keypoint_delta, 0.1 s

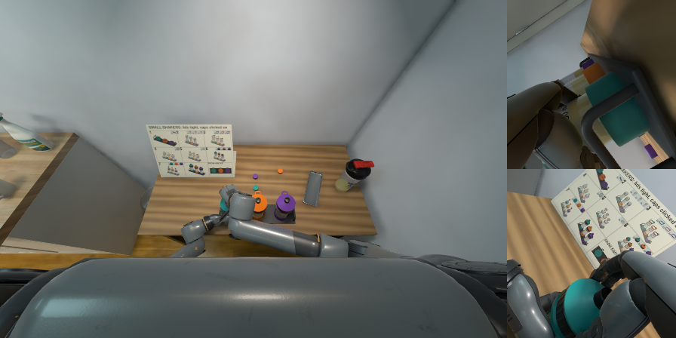R -101 691 258, -1 100 -2, -50 1 87, 69, tips 16 4 124, 27 90 125, 6 90 124, -14 43 56. L -88 778 287, 38 13 91, -92 1 38, 24, tips 18 -23 122, 25 -68 123, 6 -59 121, -14 -66 120. Base. Head 0 58. Camera 1650, 0 85 53, 100 0 0

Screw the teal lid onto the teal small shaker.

R499501500484499504523501491t505544492i498479499m500477496r500500500 L499500501514501494486502505t504461486i498523494m500501499r500504499 B500500500
